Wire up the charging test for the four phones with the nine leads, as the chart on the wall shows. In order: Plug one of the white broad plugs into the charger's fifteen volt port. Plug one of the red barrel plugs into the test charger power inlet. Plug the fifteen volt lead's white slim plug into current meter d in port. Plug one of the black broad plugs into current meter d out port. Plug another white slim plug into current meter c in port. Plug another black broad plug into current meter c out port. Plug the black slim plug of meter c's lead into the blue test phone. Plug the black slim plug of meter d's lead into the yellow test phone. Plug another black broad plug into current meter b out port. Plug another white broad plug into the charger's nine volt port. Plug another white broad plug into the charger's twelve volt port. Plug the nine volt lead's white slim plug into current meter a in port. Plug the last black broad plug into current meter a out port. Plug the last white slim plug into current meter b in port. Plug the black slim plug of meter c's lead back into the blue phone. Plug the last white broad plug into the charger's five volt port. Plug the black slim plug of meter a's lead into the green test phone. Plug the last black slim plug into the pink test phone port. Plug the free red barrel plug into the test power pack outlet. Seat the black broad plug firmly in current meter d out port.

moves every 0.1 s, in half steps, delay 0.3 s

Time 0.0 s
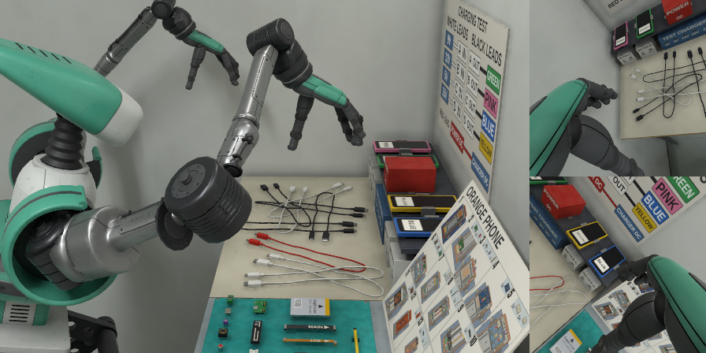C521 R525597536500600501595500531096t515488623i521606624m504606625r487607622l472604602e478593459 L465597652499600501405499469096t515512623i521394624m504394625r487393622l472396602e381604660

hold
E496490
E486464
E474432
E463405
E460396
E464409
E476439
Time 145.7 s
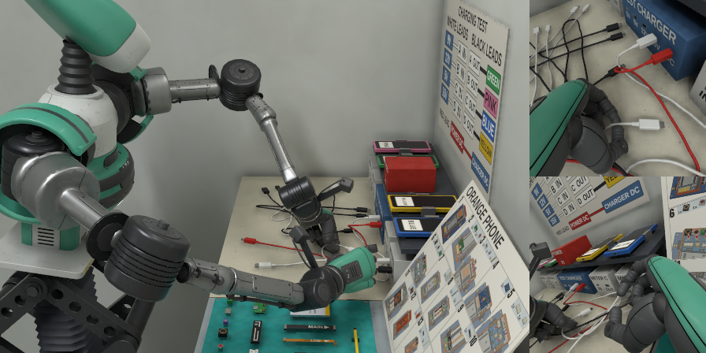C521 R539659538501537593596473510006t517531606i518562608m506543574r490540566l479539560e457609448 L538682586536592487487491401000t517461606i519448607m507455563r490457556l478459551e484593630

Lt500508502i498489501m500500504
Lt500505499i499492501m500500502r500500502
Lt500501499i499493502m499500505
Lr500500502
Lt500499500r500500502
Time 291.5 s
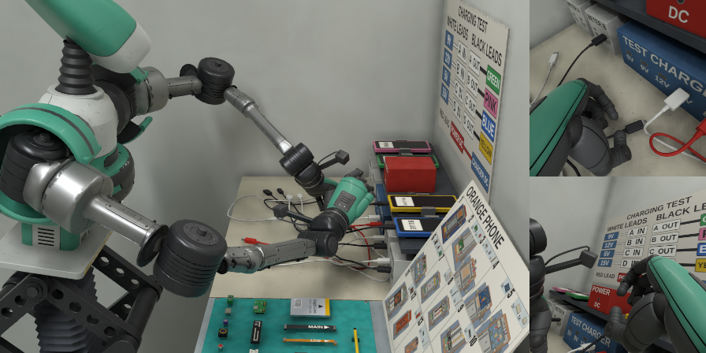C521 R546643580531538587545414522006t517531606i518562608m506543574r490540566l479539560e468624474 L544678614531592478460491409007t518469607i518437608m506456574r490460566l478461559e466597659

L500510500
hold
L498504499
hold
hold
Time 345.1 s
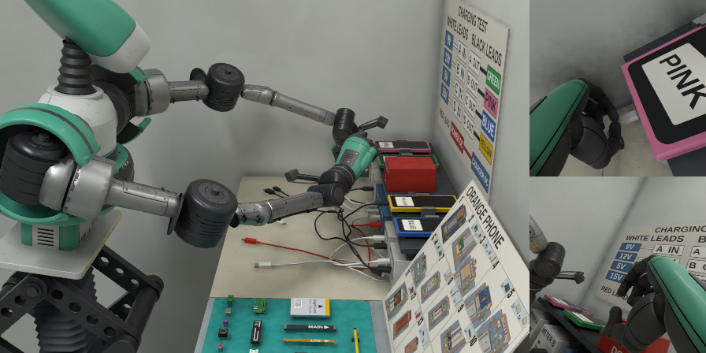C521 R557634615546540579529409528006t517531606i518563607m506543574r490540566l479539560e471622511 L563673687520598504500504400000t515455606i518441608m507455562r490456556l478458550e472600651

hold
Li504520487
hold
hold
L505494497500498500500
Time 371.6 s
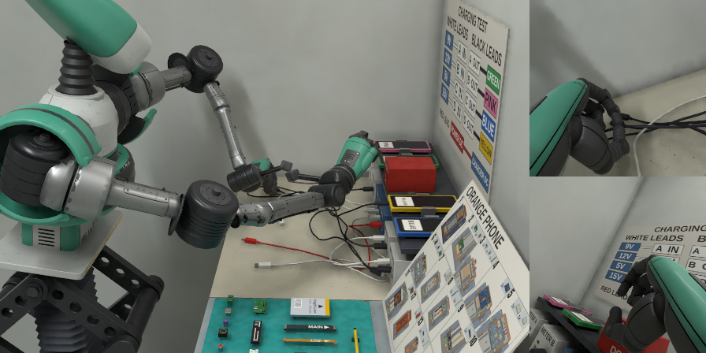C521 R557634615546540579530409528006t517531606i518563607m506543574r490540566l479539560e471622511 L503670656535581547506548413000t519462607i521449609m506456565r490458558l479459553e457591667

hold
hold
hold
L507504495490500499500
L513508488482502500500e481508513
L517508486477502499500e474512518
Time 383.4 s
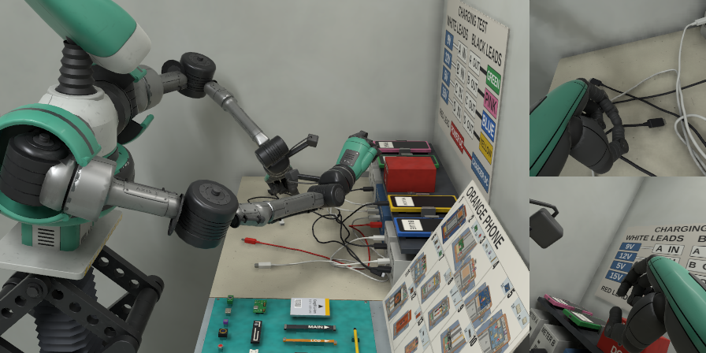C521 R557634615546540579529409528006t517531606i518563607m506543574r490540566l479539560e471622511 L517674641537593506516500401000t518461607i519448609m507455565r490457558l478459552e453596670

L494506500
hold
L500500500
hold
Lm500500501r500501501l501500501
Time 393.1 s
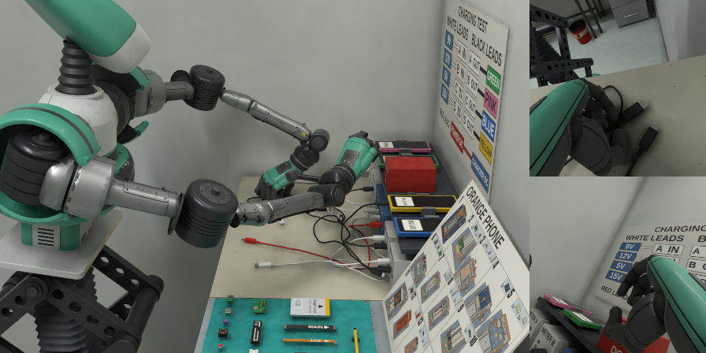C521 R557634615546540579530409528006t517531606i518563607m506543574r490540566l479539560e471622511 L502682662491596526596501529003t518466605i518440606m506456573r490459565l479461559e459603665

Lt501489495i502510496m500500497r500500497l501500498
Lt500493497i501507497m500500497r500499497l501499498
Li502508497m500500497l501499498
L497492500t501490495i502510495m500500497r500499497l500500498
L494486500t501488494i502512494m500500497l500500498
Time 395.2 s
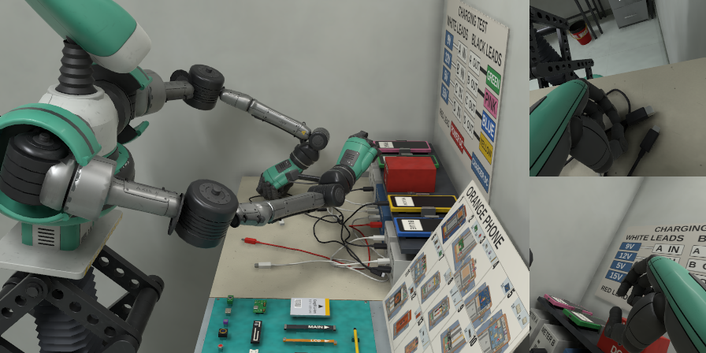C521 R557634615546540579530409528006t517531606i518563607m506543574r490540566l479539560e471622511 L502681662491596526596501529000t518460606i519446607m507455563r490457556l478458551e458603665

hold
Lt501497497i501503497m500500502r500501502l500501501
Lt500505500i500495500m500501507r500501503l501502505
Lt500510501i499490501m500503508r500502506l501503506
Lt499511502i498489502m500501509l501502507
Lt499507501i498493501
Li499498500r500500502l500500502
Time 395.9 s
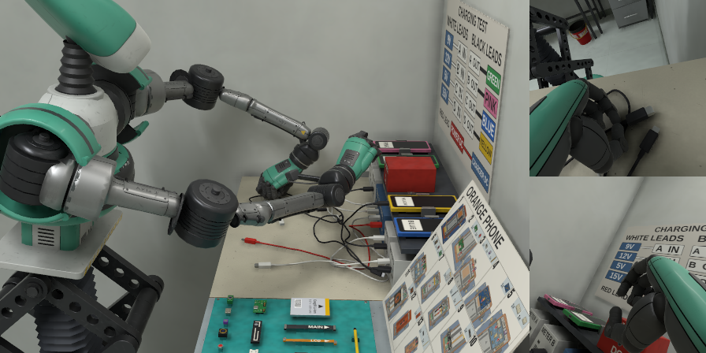C521 R557634615546540579530409528006t517531606i518563607m506543574r490540566l479539560e471622511 L502681662491596526596501529000t518460605i519446606m507456565r490458557l478459552e458602665

Lr500500502l500500501
hold
Lr500500502
L501494498503504500500r500500502
L501474493507514501500
L500454487513524500500
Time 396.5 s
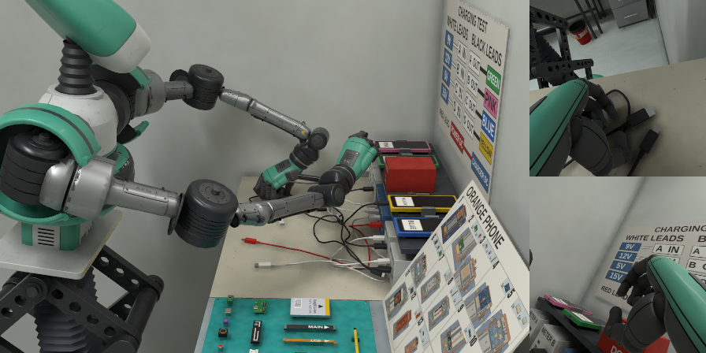C521 R557634615546540579530409528006t517531606i518563607m506543574r490540566l479539560e471622511 L502681662491596526596501529009t517470606i517436608m507457574r490459564l478461559e458602665

L500450487514528502500r500500501
L502458489513524500500
L501476493507514501500
hold
hold
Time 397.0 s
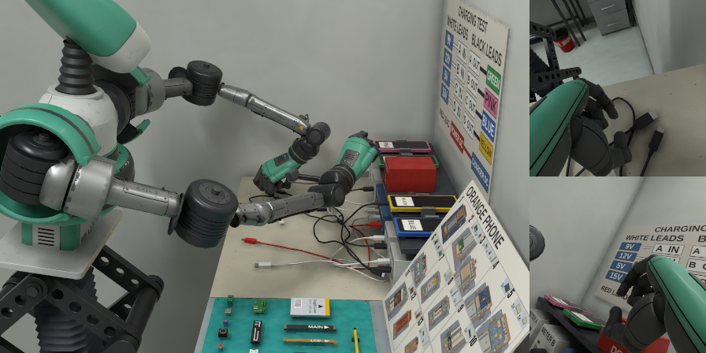C521 R557634615546540579529409528006t517531606i518563607m506543574r490540566l479539560e471622511 L503673661495594534599500514009t517470606i517436608m507457574r490459565l478461559e457600666

hold
L494520516489468498500
L491536532480442496500t501497499i501503499r500500499
L492540528484454497500t500498500i500502500r501500500
L495534512t500497499i500503499
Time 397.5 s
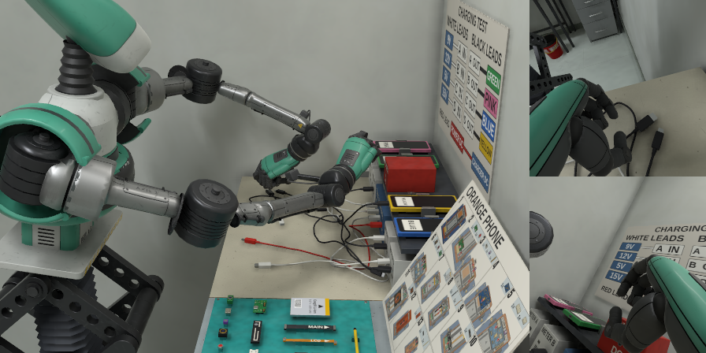C521 R557634615546540579530409528006t517531606i518563607m506543574r490540566l479539560e471622511 L503670660497593537600500508009t517470606i517436608m507457574r490460566l478461559e457599666

L500526500t500500501i500500501r500500501
L501518498i500499500
L498514499i500499500
L497510500
hold
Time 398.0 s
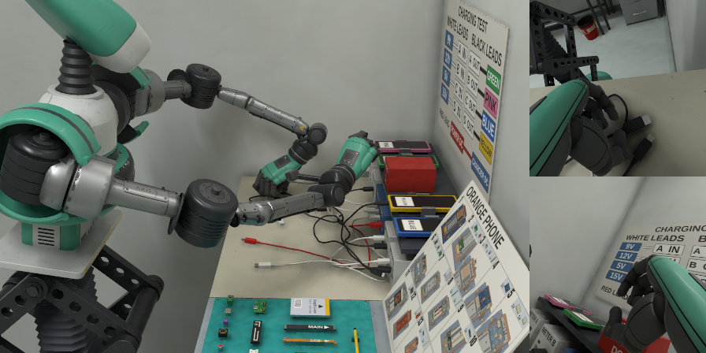C521 R557634615546540579530409528006t517531606i518563607m506543574r490540566l479539560e471622511 L501679664490596526593501536005t517468606i518438608m507457574r491460566l478461559e457602666

Lt500500499
hold
hold
hold
Lt500495500i500505500
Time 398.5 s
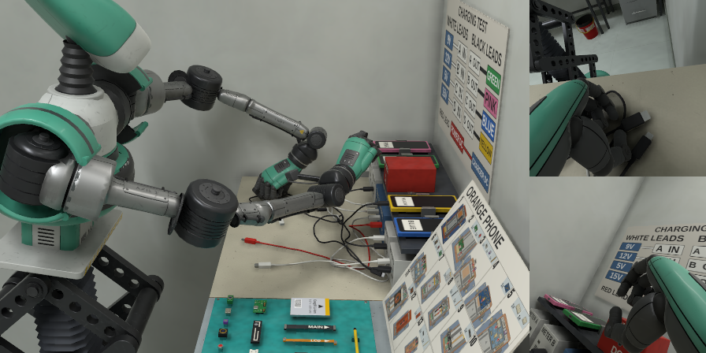C521 R557634615546540579530409528006t517531606i518563607m506543574r490540566l479539560e471622511 L501682664490596526593500536006t518468607i518437608m507457574r490460566l478461559e457603666

hold
hold
Li501505500
Li501505500
Lt500499500i501505500
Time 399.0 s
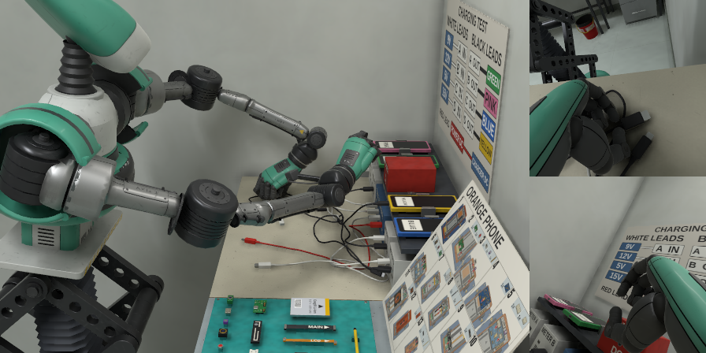C521 R557634615546540579530409528006t517531606i518563607m506543574r490540566l479539560e471622511 L501682664490596526593500536001t518464606i518441608m507457574r490460566l478461559e457603666

Lt500498500i500505500
Lt500497500i500505499
Lt500501500i500501500
Lt501493496i502507495m500500499r500500498l501500499
Lt501495497i501505497m500500498r500500497l501499498
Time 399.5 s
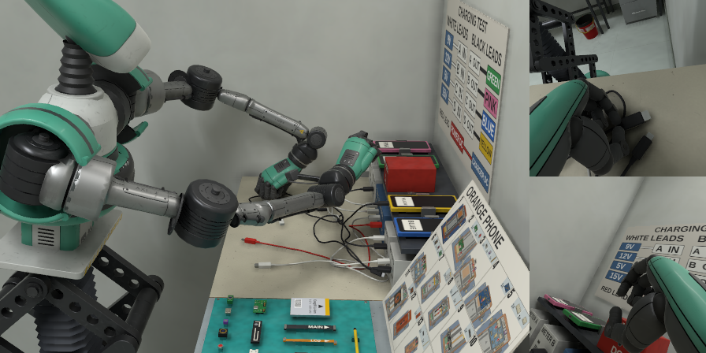C521 R557634615546540579529409528006t517531606i518563607m506543574r490540566l479539560e471622511 L501682664490596526593500536000t517463607i519446609m507457574r490460566l478461559e457603666

hold
Li500505498m500500498
Li501504498r500500499l500500499
Li501504498
hold
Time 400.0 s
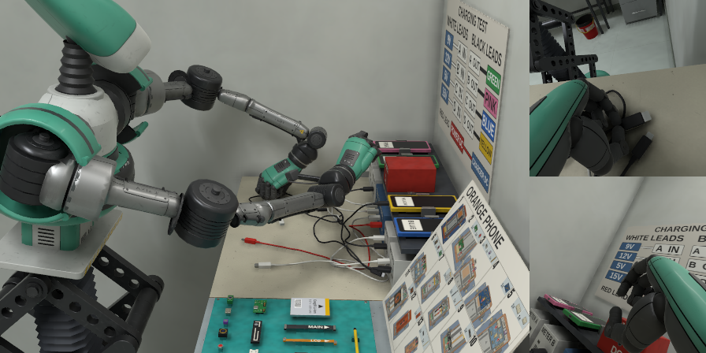C521 R557634615546540579530409528006t517531606i518563607m506543574r490540566l479539560e471622511 L501682664490596526593500536000t517463606i519448608m507457572r490460564l479460558e457603666

hold
L497492500
L494484500
L493480502
L493482502t501494497i501505497m500500499r500500499
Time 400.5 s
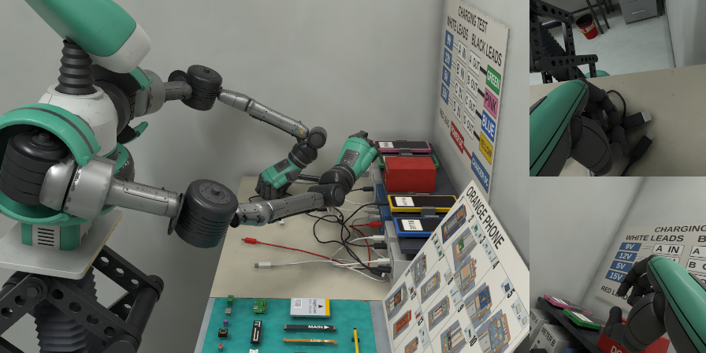C521 R557634615546540579530409528006t517531606i518563607m506543574r490540566l479539560e471622511 L501682664490596526593500535000t518463606i520448608m507457571r490460563l479460557e457603666

L496488499
Lt501493497i501507496m500500498r500499499l500500499
hold
Lt501492496i500508495r500499499
hold
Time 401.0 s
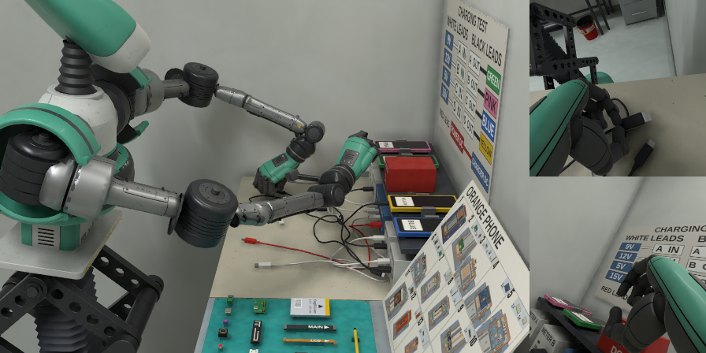C521 R557634615546540579529409528006t517531606i518563607m506543574r490540566l479539560e471622511 L500678664490596526594500535000t518463606i520448608m507457570r490460563l479460557e455602668

Lt501490495i500509495m500500499r500500499l500499499
Lt501490494i498509494m500500498r500500498
L500494500t502490495i499508495m500500497r500500497l501499498
L506468502500506500500t502493497i501506497l501499498
L517442504500514500500t502495498i500504498l501500499
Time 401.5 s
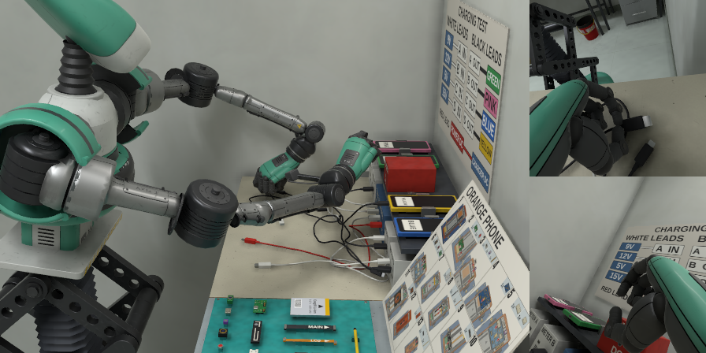C521 R557634615546540579529409528006t517531606i518563607m506543574r490540566l479539560e471622511 L500678664490596526593500536000t517463606i520449608m507456569r490459561l478460555e455602668

L539434510501534498500m500500501r500500501e516474490
L557442517504556498500m500500502l500501501
L560454522505566497500i501505497r500500502l500501502
L554466526505568497500t501494496i501506496
L549472529505570497500t501493496
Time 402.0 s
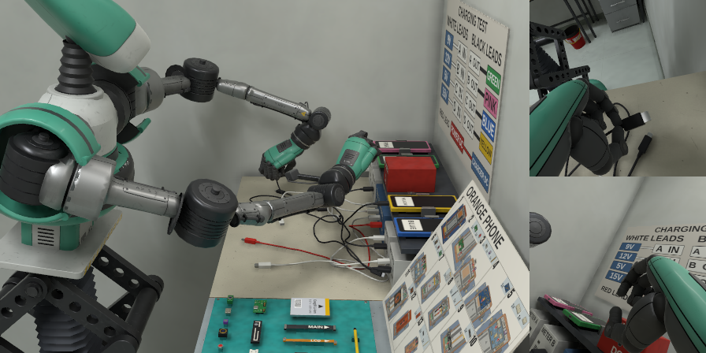C521 R557634615546540579529409528006t517531606i518563607m506543574r490540566l479539560e471622511 L506666666496596528598499518000t517463607i519449608m507457567r490459559l479459554e456598667

L546476529504570495500t501492496i501507496m500500501
L543478529503568497500i502507495
L542478528503564497500t502491496i502508495
L535482524501552496500t502490495i501509494
L525488516501538496500
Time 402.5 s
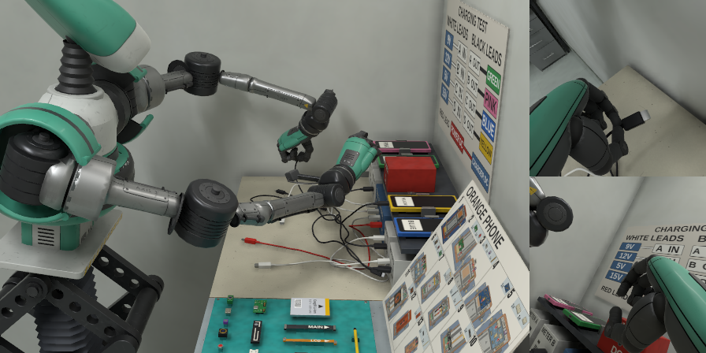C521 R557634615546540579529409528006t517531606i518563607m506543574r490540566l479539560e471622511 L521658673517595527590496456000t517463607i519449608m507457568r490459561l479460555e458594666

L513494509503520497500t502489494m500500499r500500499l500500499
L503498503501508498500i502510493
Lt502488493i502511492m500499498r499499498l500499498
Lt502489494i502510493m500500497r499499497l501499498
L502500501500502500500l501499498
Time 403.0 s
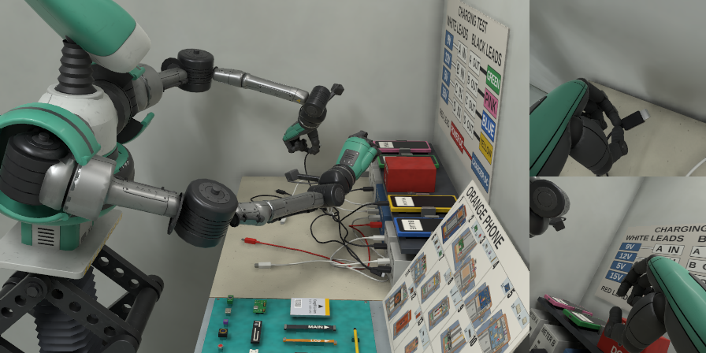C521 R557634615546540579529409528006t517531606i518563607m506543574r490540566l479539560e471622511 L528655677527594520569495428000t516462607i519449608m507457568r490459561l478460555e453592669

L517508504502520501500m500500497r500499497l500499498
L536518507503540500500
L553528509503558500500t502488493m500499498l500499499
L563534509504570501500t502486492i502513491e495504503
L573544510506572500500t503484490i503514489e501504498
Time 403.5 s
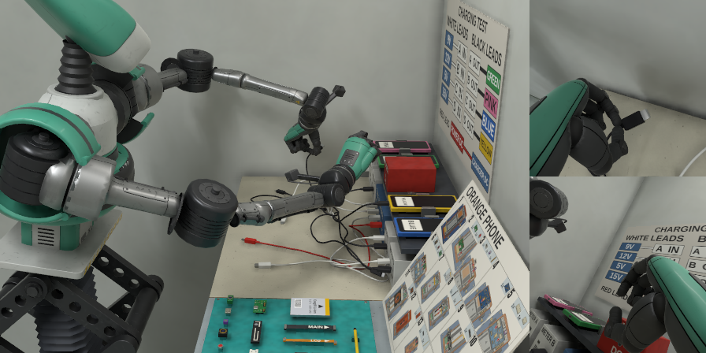C521 R557634615546540579529409528006t517531606i518563607m506543574r490540566l479539560e471622511 L531656678529594518561496421000t517462607i520449608m507456564r490458557l478459552e453592669

L580550508504568498500t503483490i503515489e516508490
L571550506504550498500t503483489
L554544501503528497500i504516488
L530526499501512498500t504482488m500500501
Lt504481488i504517487
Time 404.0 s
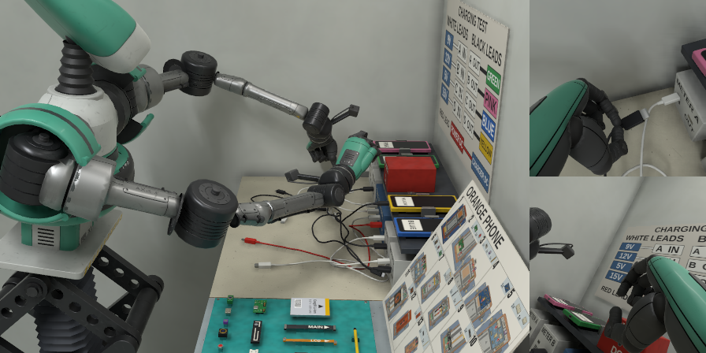C521 R557634615546540579530409528006t517531606i518563607m506543574r490540566l479539560e471622511 L549668679534594501507499400000t516462607i519449608m507455563r490457556l478458551e455594668

L500498500i504517486
Lt504480487i504518486
L500500500
L507502498492502506500t504479486i504519485m500500499
L512504495484502513500
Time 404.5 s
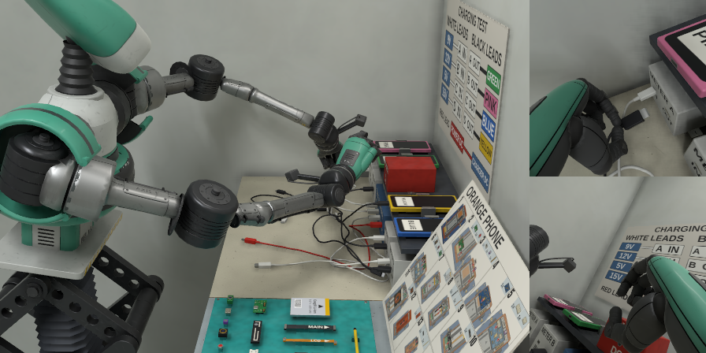C521 R557634615546540579529409528006t517531606i518563607m506543574r490540566l479539560e471622511 L554672679534594500498500400000t516462607i519449608m507455564r490457556l478458551e459596665

L515504495484502513500
L514504496485502511500
L512502495489502509500
L511500496493502505500
L508500497
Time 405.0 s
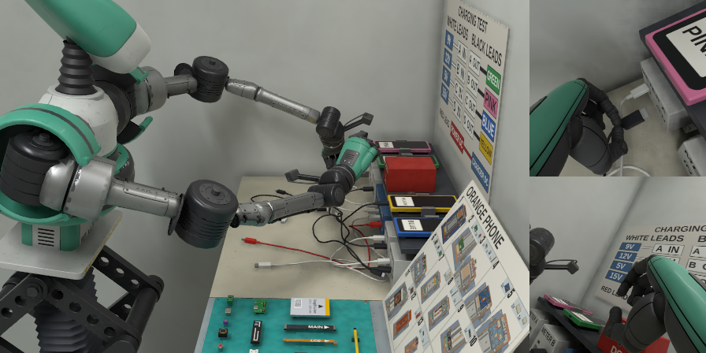C521 R557634615546540579530409528006t517531606i518563607m506543574r490540566l479539560e471622511 L557673678527596490498490400000t517462607i519449608m507455563r490457556l478458551e462597663

L504500498499500502500
hold
hold
L499500502
L499502504
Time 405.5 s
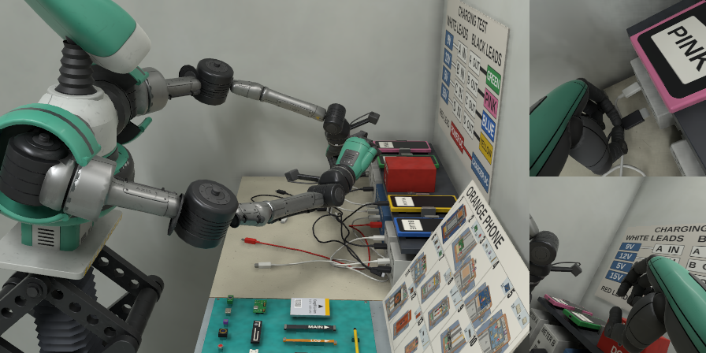C521 R557634615546540579529409528006t517531606i518563607m506543574r490540566l479539560e471622511 L559674677523596485497486401000t517462607i519449608m507455563r490457556l478458551e465598660

L503502503
L506500500
L506498500
L507498501
L507498501
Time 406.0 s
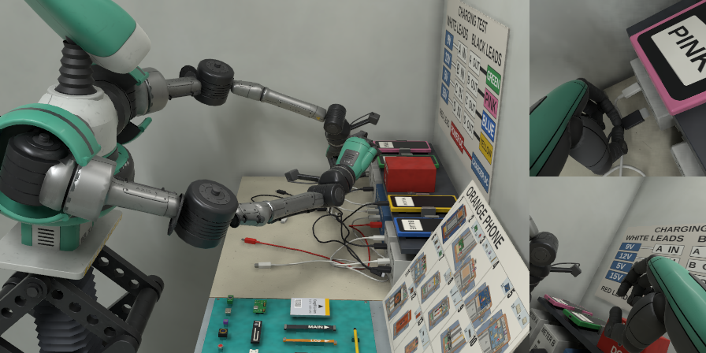C521 R557634615546540579529409528006t517531606i518563607m506543574r490540566l479539560e471622511 L559674678523596485497486401000t517462607i519449608m507455563r490457556l478458551e465598659

L507498501500502500500
L507498501
L509498502501504498500
L507496501
hold
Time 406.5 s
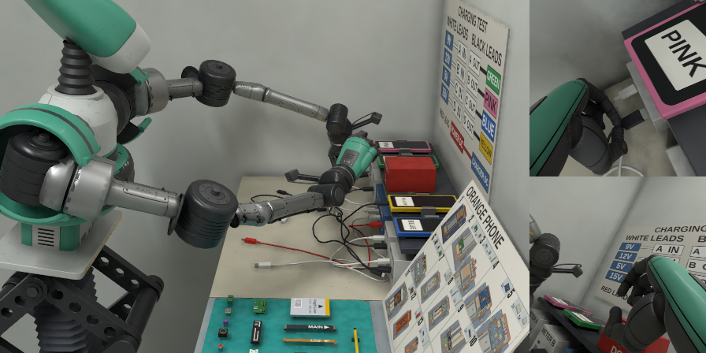C521 R557634615546540579529409528006t517531606i518563607m506543574r490540566l479539560e471622511 L560674678523596485497485401000t516462607i519449608m507455563r490457556l478458551e467599658

L506496500500500500500
hold
hold
hold
hold
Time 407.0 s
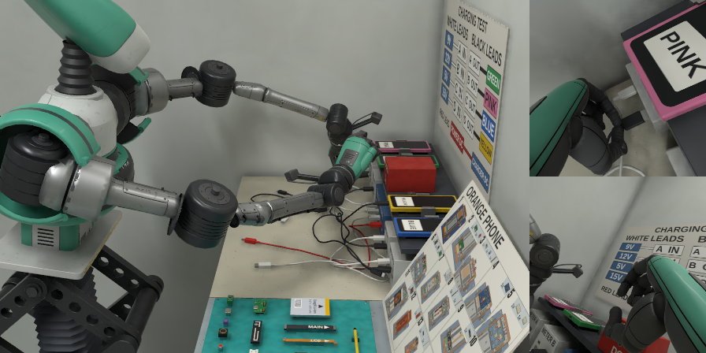C521 R557634615546540579529409528006t517531606i518563607m506543574r490540566l479539560e471622511 L560674678523596486496486401000t516462607i519449609m507455563r490457556l478458551e467599658

hold
hold
hold
hold
L506492500500504500500
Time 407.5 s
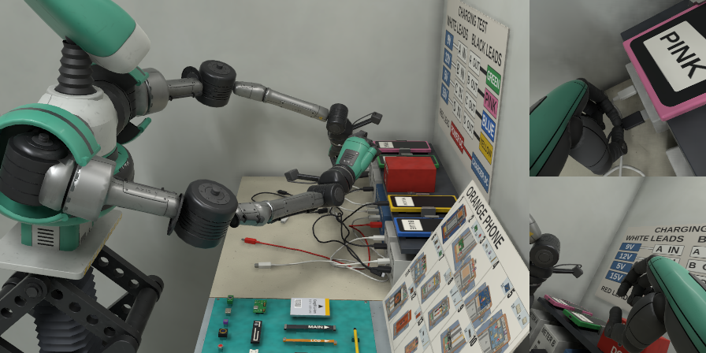C521 R557634615546540579529409528006t517531606i518563607m506543574r490540566l479539560e471622511 L561674678523596486496486401000t516462607i519449609m507455563r490457556l478458551e467599658

L507488501500506500500
L510490501
L514494499
L517496496
L518496497500504497500
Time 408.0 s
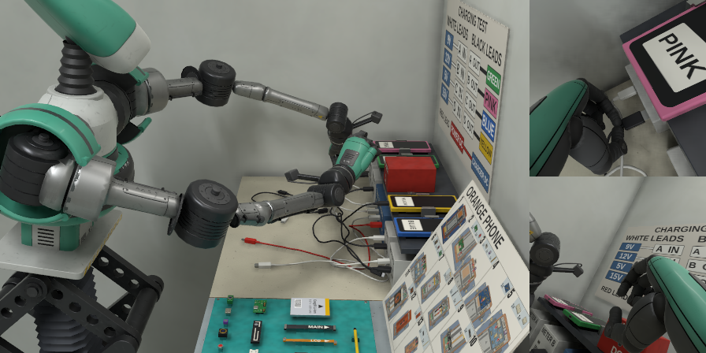C521 R557634615546540579529409528006t517531606i518563607m506543574r490540566l479539560e471622511 L561673679522596485494486401000t516462607i519449609m507455563r490457556l478458551e467598658

L520496496
L522494495t505479485i505520484
hold
L518496492
L509498492
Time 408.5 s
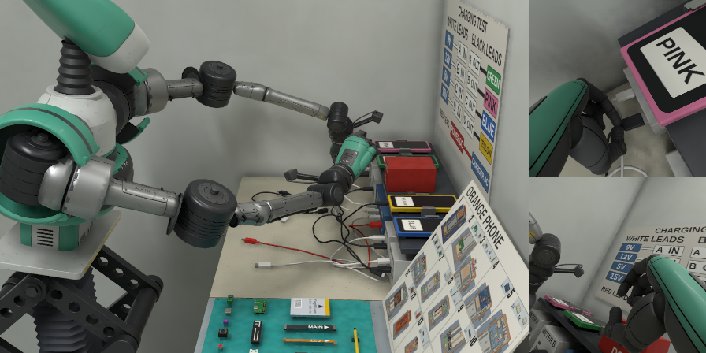C521 R556634615546539579529409528006t517531606i518563607m506543574r490540566l479539560e471622511 L561673679522596485493486401000t515462607i519448609m507455563r490457556l478458551e468599657

L501496493
hold
L504498495
hold
hold
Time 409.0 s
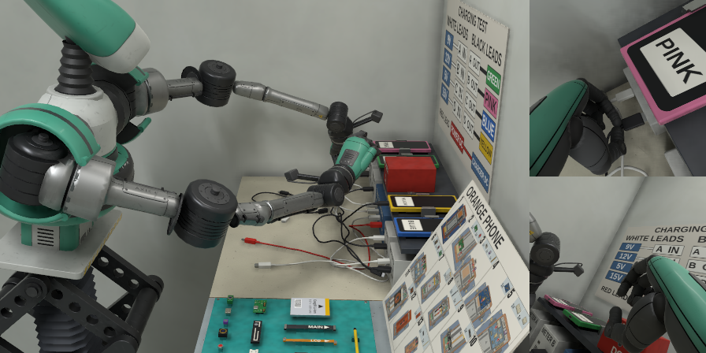C521 R557634615546540579529409528006t517531606i518563607m506543574r490540566l479539560e471622511 L561673679523596485493486401000t515462607i519448609m507455563r490457556l478458551e467599658

L504494495500500500500
L504492493
L505492494
L508494494
L512496495
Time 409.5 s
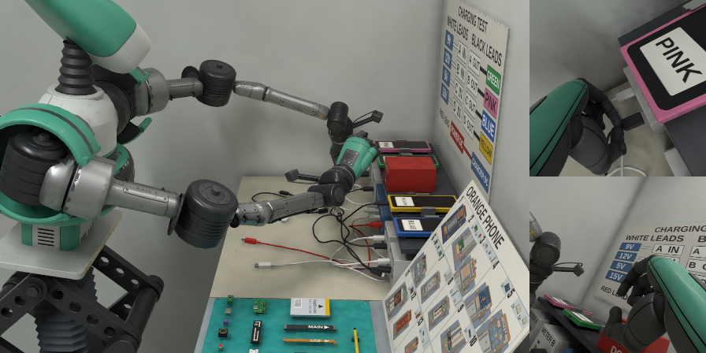C521 R557634615546540579529409528006t517531606i518563607m506543574r490540566l479539560e471622511 L561673679522596485494486401000t515462607i519448609m507455563r490457556l478458551e467598658

L515496495498504499500
L518496494
L521496494
hold
hold
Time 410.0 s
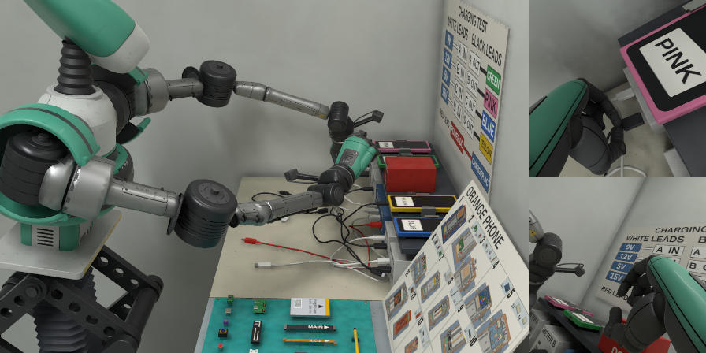C521 R556634615546539579529409528006t517531606i518563607m506543574r490540566l479539560e471622511 L561673679522596485494486401000t515462607i519448609m507455563r490457556l478458551e468599657

L505496494
L497496495
hold
L500498497
hold
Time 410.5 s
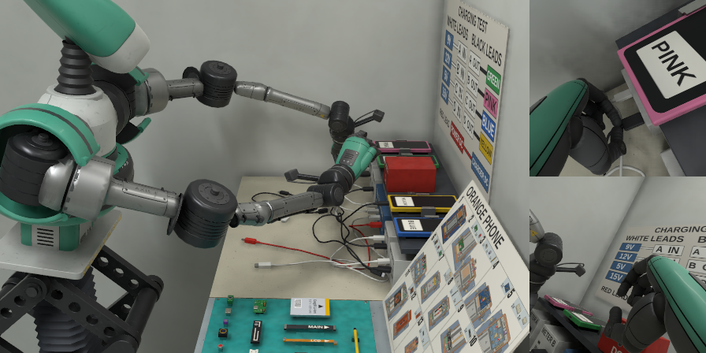C521 R557634615546540579529409528006t517531606i518563607m506543574r490540566l479539560e471622511 L562673678523596485494486401000t515462607i519448609m507455563r490457556l478458551e468599657

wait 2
Lt504484489i503514488m500500502r500501502l501501501
Lt503496497i501501495m500500504r500503504l500501503
Lt502505499i499491498m499501510r500502508l501503506
Lt502507500i499490499r500501507l501502506
Lt501508501i499490501
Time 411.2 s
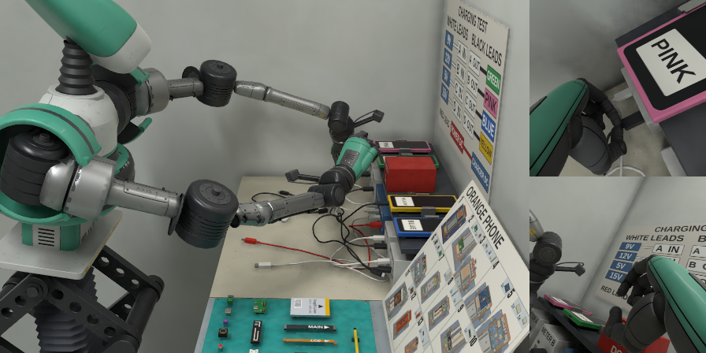C521 R557634615546540579530409528006t517531606i518563607m506543574r490540566l479539560e471622511 L562673678522596484493486401000t516462607i519448609m507455563r490457557l478458551e467598658

Lt500504501i499492502m500500502r500500502l500500502
Lt500501500i499494501m500500501r500500502l500500502
Lt499499500i499495501m500500501r500500501l500500501
L500498503t500499500
L497494503
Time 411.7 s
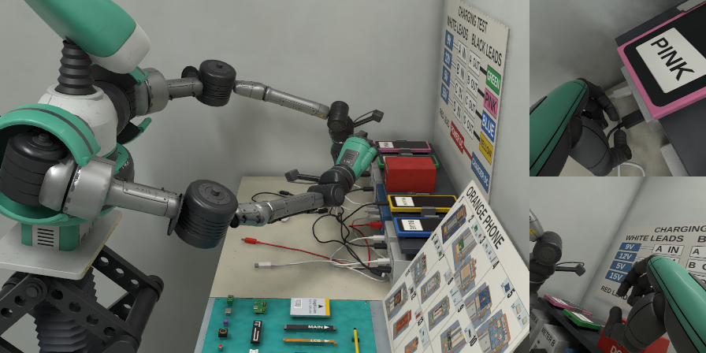C521 R557634614546540579529409528006t517531606i518563607m506543574r490540566l479539560e471622511 L562672677522596484493486401006t518469607i518439607m506456573r490460565l479461558e467598658

L478474505i500498501
L453454502
L426458476504500498500i500501501
L408474442507502495500i500503500
L408488414509504492500i500504500
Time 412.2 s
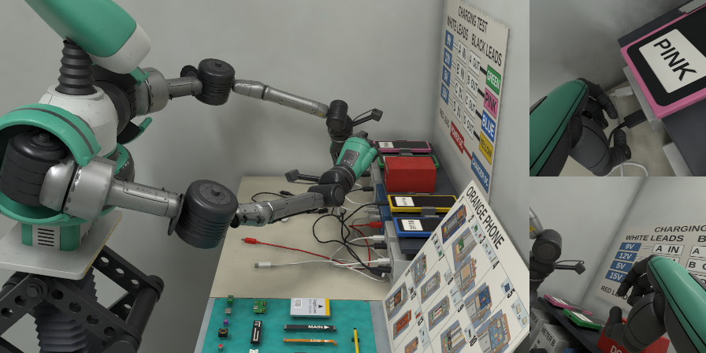C521 R557634615546540579530409528006t517531606i518563607m506543574r490540566l479539560e471622511 L560670678523596484493486401007t518468607i518435608m506457574r490460566l479461560e465597660

L417496400508504491500i500503499
L422500394508502491500
L422504394509502492500e486498507
L422518397509504492500
L429534405508504491500
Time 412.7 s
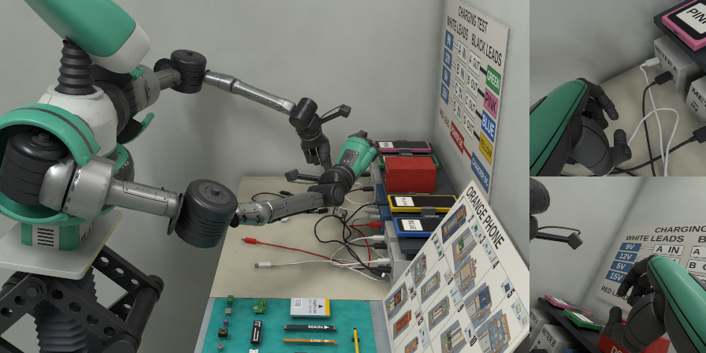C521 R557634615546539579529409528006t517531606i518563607m506543574r490540566l479539560e471622511 L539663662529595490490492401005t518468607i518438608m506457574r490460566l479461559e447594673

L445546426506502492500
L465542452504502495500
L481528476
hold
hold
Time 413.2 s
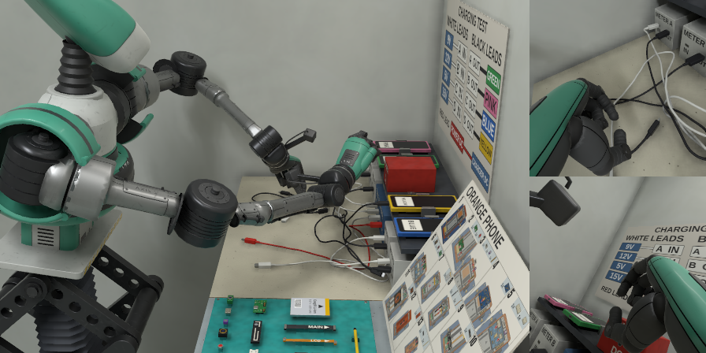C521 R557634615546540579529409528006t517531606i518563607m506543574r490540566l479539560e471622511 L521669637537593496487501401005t518468607i518438608m506457574r490460566l479461559e448596672

hold
L510516498500498500500
L520534496500496500500
L515536497
L506526500500498500500
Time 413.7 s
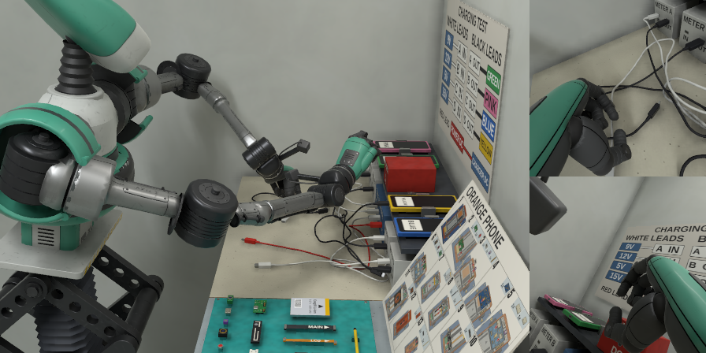C521 R557634615546540579529409528006t517531606i518563607m506543574r490540566l479539560e471622511 L519673634537593497487502401005t518468607i518438608m506457574r490460566l479461559e450597671

L499520502
L497514500
L498510499
L500508500
hold
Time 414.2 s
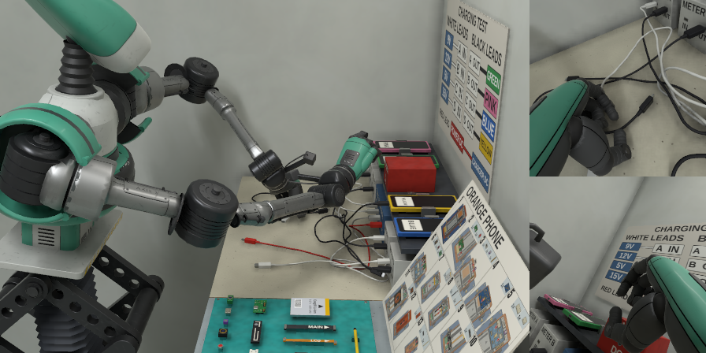C521 R557634615546540579530409528006t517531606i518563607m506543574r490540566l479539560e471622511 L522681634537593497489502401005t518468607i518438608m506457574r490460566l479461559e454599668

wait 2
Lt500497500i501505500
hold
Li501505500
Lt499498501i500505500
Lt499498501i500505500
